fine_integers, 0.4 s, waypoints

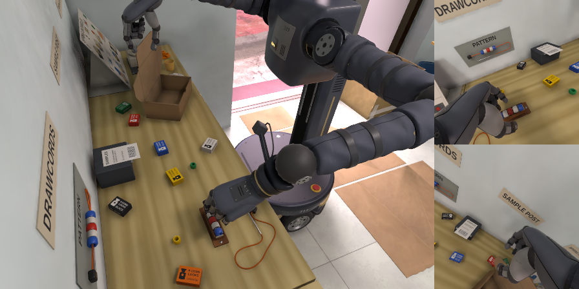R 588 86 300, 0 0 -100, 100 0 0, 21, tips 15 22 124, 15 72 125, 6 44 75, -10 40 66, -21 39 59. L 494 485 77, 5 -34 -94, -100 -8 -2, 28, tips 15 -18 126, 15 -78 127, 6 -43 74, -10 -40 66, -21 -39 59. Base. Camera 625 849 628, -23 -70 -68, -95 30 1
58807,8648,30034,22219,22208,-12,2053,1508,2226,12395,1522,7191,12490,640,4366,7470,-991,3994,6648,-2128,3868,5921,49391,48483,7717,21280,-19662,3987,2812,1457,-1756,12557,1466,-7831,12668,649,-4306,7373,-982,-4023,6597,-2112,-3889,5931,0,0,0

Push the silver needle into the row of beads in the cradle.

58834,8653,29940,22219,22207,-11,2075,1520,2204,12398,1514,7202,12489,652,4377,7389,-1012,3992,6593,-2102,3867,5904,49403,48504,7751,21278,-19659,3989,7076,1535,1199,12301,1535,-10564,12411,647,-4308,7385,-990,-3975,6570,-2103,-3907,5854,3,0,1
